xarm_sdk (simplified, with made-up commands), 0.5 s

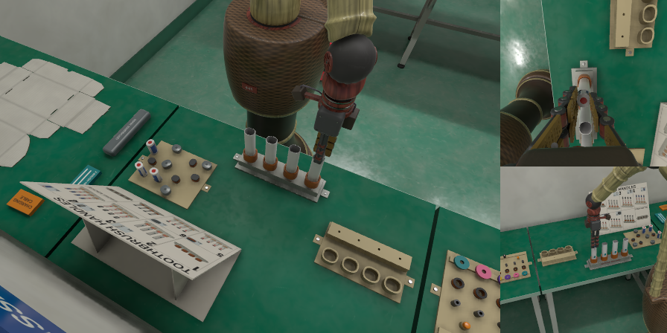R 434 347 178, -1 0 -100, 100 6 -1, 19. Base. Camera 895 424 787, -47 -29 -84, -50 86 -2
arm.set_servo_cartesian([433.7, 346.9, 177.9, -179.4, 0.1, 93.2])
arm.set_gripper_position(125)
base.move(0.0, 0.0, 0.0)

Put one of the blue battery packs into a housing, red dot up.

arm.set_servo_cartesian([434.3, 346.8, 177.0, -179.4, 0.1, 93.2])
arm.set_gripper_position(197)
base.move(0.1, 0.2, 0.0)
